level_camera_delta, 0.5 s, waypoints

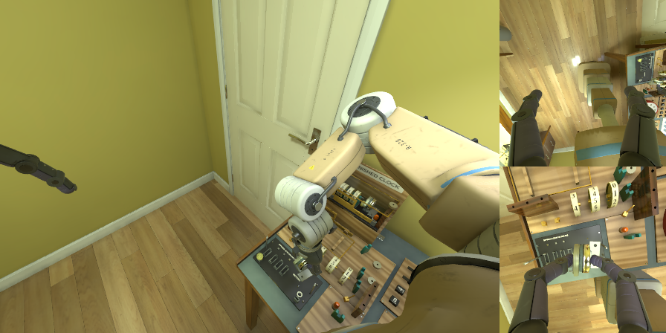R 162 586 273, 16 98 14, 44 5 -89, 21, tips 0 -19 145, 0 18 146. L -331 210 169, 0 100 0, 87 0 50, 126, tips 0 75 146, 0 -74 147. Base. Head -30 40. Camera 741, 0 65 76, 100 0 0

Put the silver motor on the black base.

R495578511498472492485t500521491i500470486 L500500500500500500500 B500500500 E501500
